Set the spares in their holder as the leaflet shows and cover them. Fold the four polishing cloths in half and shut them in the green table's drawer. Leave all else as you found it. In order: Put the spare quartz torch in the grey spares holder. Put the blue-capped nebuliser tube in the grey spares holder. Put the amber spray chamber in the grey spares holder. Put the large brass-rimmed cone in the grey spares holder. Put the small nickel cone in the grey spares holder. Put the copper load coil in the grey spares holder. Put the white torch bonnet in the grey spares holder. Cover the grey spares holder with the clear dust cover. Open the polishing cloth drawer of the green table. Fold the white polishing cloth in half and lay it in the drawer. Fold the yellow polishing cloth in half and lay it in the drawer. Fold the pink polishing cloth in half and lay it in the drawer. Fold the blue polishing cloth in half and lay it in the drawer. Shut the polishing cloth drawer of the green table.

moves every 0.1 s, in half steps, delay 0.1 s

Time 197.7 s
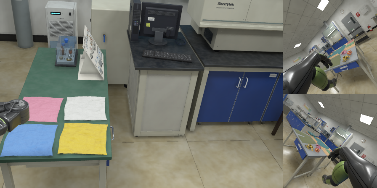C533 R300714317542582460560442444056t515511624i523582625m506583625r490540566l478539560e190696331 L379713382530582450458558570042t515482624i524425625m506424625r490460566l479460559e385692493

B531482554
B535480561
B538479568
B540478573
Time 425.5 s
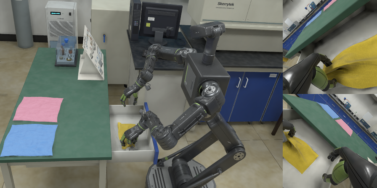C533 R504771637500600500404500472050t515514625i524580625m506580625r490540566l479539559e544712718 L509803576500600500595500531047t515483624i523422625m506418625r490459558l479460553e551731513

Lt500499500r500500503l500501502
Lr500501503l501501503
Lr500501503
Lt500499500
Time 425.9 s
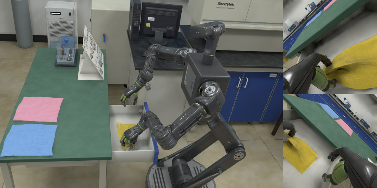C533 R504771637500600500404500472050t515514625i524580625m506580625r490540566l479539559e544712718 L509803576500600500595500531048t515483624i523422625m506419625r490459562l478461556e551731513

Ll500500501
Lr500500501
Ll500500501
Lr500500501
Lt500500501
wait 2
L505502496
hold
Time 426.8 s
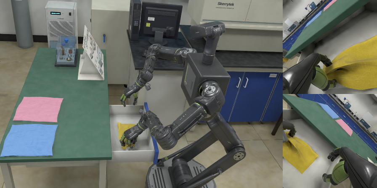C533 R504771637500600500404500472050t515514625i524580625m506580625r490540566l479539559e544712718 L509803576500600500595500531048t514484624i523422625m506419625r490460564l479461558e551731513

L505500499
L507500500
L507500500
L507502500t500500499
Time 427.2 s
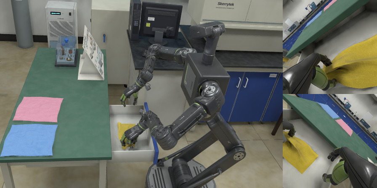C533 R504771637500600500404500472050t515514625i524580625m506580625r490540566l479539559e544712718 L509803576499600500595501532047t515482625i523422625m506419625r490460564l479461558e551732513

L507502500
L507500500t500501500
L507500500
L507500500
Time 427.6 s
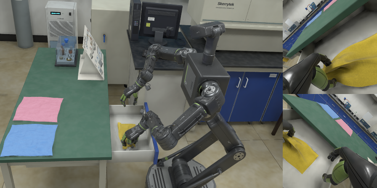C533 R504771637500600500404500472050t515514625i524580625m506580625r490540566l479539559e544711718 L510803576499600500595501531046t515482624i523422625m506418625r490460564l479461558e552732513

L507500500
L507500500
L506500501
L504500500t500501500
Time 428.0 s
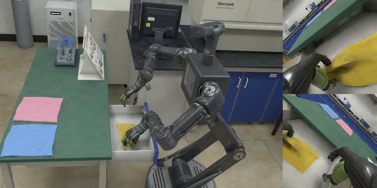C533 R504771637500600500404500472050t515514625i524580625m506580625r490540566l479539559e544711718 L511803576499600500595501531046t515482624i523422625m506419625r490460564l479461558e552732512

hold
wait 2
L501500498501500498500
L501500498503500495500
L499500497502500492500
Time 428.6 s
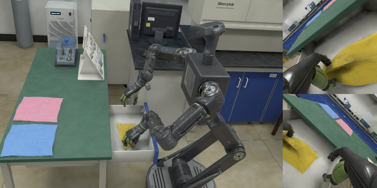C533 R504771637500600500404500472050t515514625i524580625m506580625r490540566l479539559e544711718 L512803576500600500595500531046t515481624i523422625m506418625r490460564l479461558e552732512

L499498497503500490500
L498498499504500489500
L498500499504500489500t500512500i500489500m500493500r500500502l500500501
L499500497503500490500t500519500i500479499m500483500
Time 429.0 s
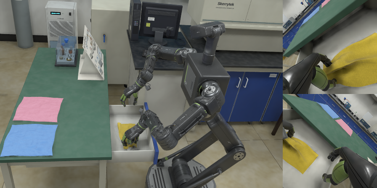C533 R504771637500600500404500472050t515514625i524580625m506580625r490540566l479539559e544711718 L511803576507600503595492532047t515483624i523422625m506419625r490460565l479461558e552731512

Li501478499m501481500r500500501
L501502498i501482498m501484500
L501502498i501490498m500489500
Li500501500
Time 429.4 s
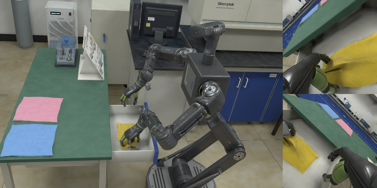C533 R504771637500600500404500472050t515514625i524580625m506580625r490540566l479539559e544712718 L511802576510599504594490532086t515501624i524397624m507402624r490460566l478461559e551730511

L501500498i500507502m500496501
Li500508502m500498501
Lm500500501
Lm499501501
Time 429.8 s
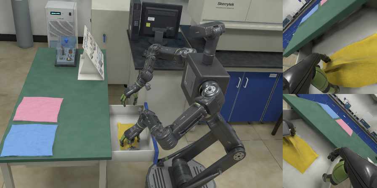C533 R504771637500600500404500472050t515514625i524580625m506580625r490540566l479539559e544712718 L511802576510599504594489532085t515501624i524403625m507399625r490460566l478461559e551730511

Lm499502501
Lm499503501
Lm500504501
Lm500505501
Lm500505500
Lm500505500
Lm500504500
Lm500504500
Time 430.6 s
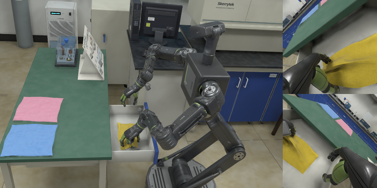C533 R504771637500600500404500472050t515514625i524580625m506580625r490540566l479539559e544712718 L511802576510599504594489532082t515501624i524404625m506404625r490460566l478461559e551730511

hold
L503500499
L500500500m499501501
L497500498
L494500499
L494502499m500499501
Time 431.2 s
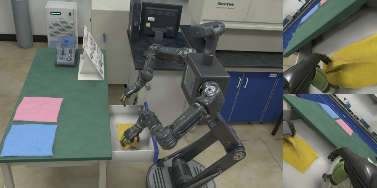C533 R504771637500600500404500472050t515514625i524580625m506580625r490540566l479539559e544711718 L511802576510599504594489531081t515501624i524404625m506407625r490460566l478461559e551730511

L492502498m500497501
L492500498
L492500498m501494500
L492502498
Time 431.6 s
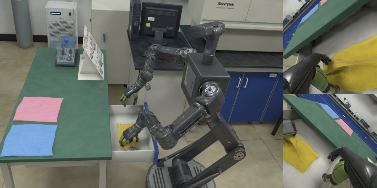C533 R504771637500600500404500472050t515514625i524580625m506580625r490540566l479539559e544712718 L509802576510599504594489532080t515501624i524404625m506409626r490460566l478461559e551730512

L492502498m501494500
L491500499m500494500
L491500499
L492500498
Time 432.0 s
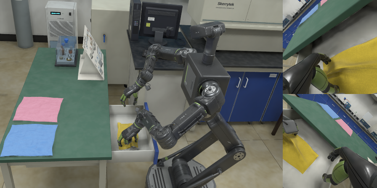C533 R504771637500600500404500472050t515514625i524580625m506580625r490540566l479539559e544712718 L507802576510599504594489532081t515501624i524404625m507405625r490460566l478461559e550730512

L492500498
L494500499
L497500498
L497500498
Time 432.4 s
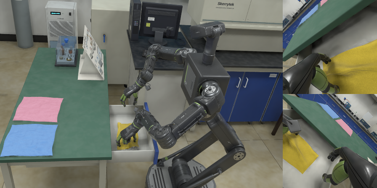C533 R504771637500600500404500472050t515514625i524580625m506580625r490540566l479539559e544712718 L505802576510599504594489532082t515501624i524404625m506404625r490460566l478461559e550730512

hold
hold
L501492498500500500500m500498501
L503486499499502502500
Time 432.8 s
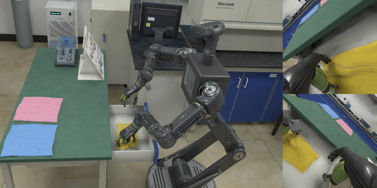C533 R504771637500600500404500472050t515514625i524580625m506580625r490540566l479539559e544712718 L505802576510599504594489532082t515501624i524404625m506404625r490460566l478461559e550729512

L501478498498502503500m500501500
L503474499497502505500m500503500
L504472500499502506500
L505472499499502506500
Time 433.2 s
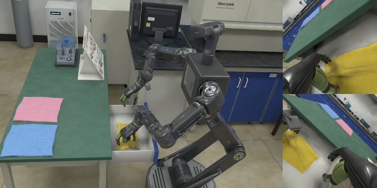C533 R504771637500600500404500472050t515514625i524580625m506580625r490540566l479539559e544711718 L505798576508600502595492531083t515501624i524404625m506403626r490460566l478461559e550728512

L507472495498502508500
L510474494498504508500
L509478496499504506500
L507484495500502504500
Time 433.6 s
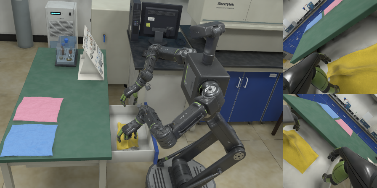C533 R504771637500600500404500472050t515514625i524580625m506580625r490540566l479539559e544711718 L506793575503600501596497529082t515501624i524404625m506404626r490460566l478461559e550727510

L505492499
L503496499
hold
hold
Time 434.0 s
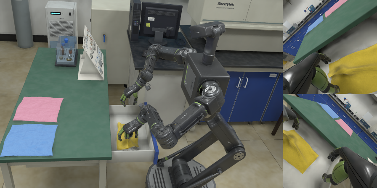C533 R504771637500600500404500472050t515514625i524580625m506580625r490540566l479539559e544711718 L507791575501600500596499528082t515501624i524404625m506404626r490460566l478461559e551726509

hold
L502498497499504502500i500501500
L503496495500510504500t500498500i499500500m500499499e502488489
L503494495501516505500t500499500i500501500m500501499
L502494492501520505500t500498501m500500499
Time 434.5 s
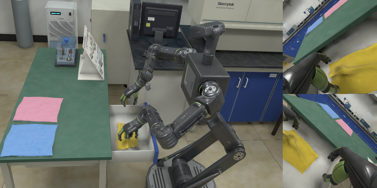C533 R504771637500600500404500472050t515514625i524580625m506580625r490540566l479539559e544711718 L507790574499600500597501524081t515501624i524405625m506404626r490460566l478461559e551725507

L503494490502524508500t500499500i500502500m500503500
L503490488504528509500i499500500m500501500
L503490488504530509500t500493500i500502500m500503500r500500499
L504492489503530511500t500498500i500503500m500503500r500501500
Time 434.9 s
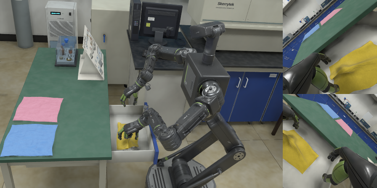C533 R504771637500600500404500472050t515514625i524580625m506580625r490540566l479539559e544711718 L507789572494600502600506507078t515499624i524406625m506406625r490460566l478461559e554722501

L504492489501528510500t500493500i500504500m500504500r500500499
L503492488502528508500t500501500r500500501
L503492488504528509500t500501500e522476471
L503492488504528509500t500501500i500502500m500501500
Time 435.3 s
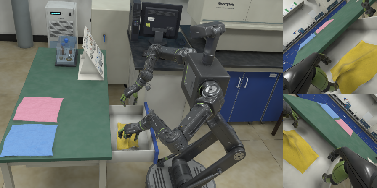C533 R504771637500600500404500472050t515514625i524580625m506580625r490540566l479539559e544711718 L507788570488599506598513485069t515494624i524410625m506410625r490460566l478461559e560719494

L503492488504528509500
L503492488501530510500i501500500
L503492488501530510500t500494500i500502500m500503500r500500499
L502492489504528509500t500499500i500501500m500500501
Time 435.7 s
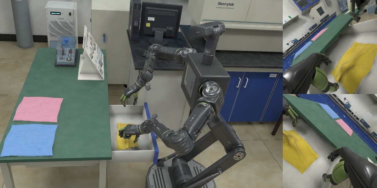C533 R504771637500600500404500472050t515514625i524580625m506580625r490540566l479539559e544711718 L507786568483598511591520464069t515495624i524411625m506411625r490460566l478461559e565714488

L502492489504528509500t500493500i499504500m500504500
L503492488502528508500t499500500i500502500m500502500
L503492488502528508500t500495500i500502500m500503500
L502492489504528509500t500501500m500501500
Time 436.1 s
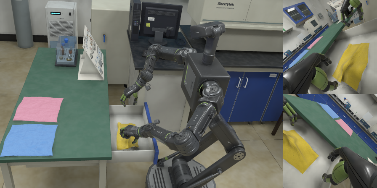C533 R504771637500600500404500472050t515514625i524580625m506580625r490540566l479539559e544711718 L507785566480596517580527446061t515490624i523414625m506414625r490460566l478461559e569710484

L503492490502526508500i500501500
L503494490503522506500i500501500m500501500
L501494494501516505500
L500496496501512503500
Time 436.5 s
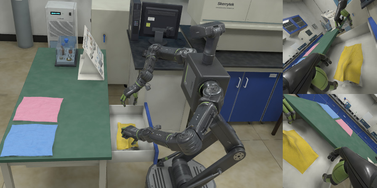C533 R504771637500600500404500472050t515514625i524580625m506580625r490540566l479539559e544711718 L507784564478595523567532433060t515490624i524415625m506415625r490460566l478461559e571707482

hold
hold
hold
hold
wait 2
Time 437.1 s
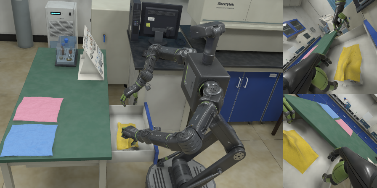C533 R504771637500600500404500472050t515514625i524580625m506580625r490540566l479539559e544711718 L507783563478594525562534429060t515490624i524415625m506416625r490460566l478461559e571706482

L503498502
hold
L502498501
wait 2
L501498503500496500500i500501500
L501498503498492499500t500499500
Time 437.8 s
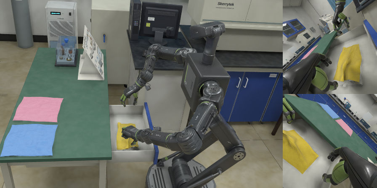C533 R504771637500600500404500472050t515514625i524580625m506580625r490540566l479539559e544711718 L507783563478594525562534429060t515490624i524415625m506416625r490460566l478461559e571706482

L501498505497486498500t500495500i500502500m500503500
L500498507498480496500t500499500i501500500m501500500
L499500509496474495500t500494500i500504500m500503500
L499500509494472494500t500499500i500501500m500501500e487512511
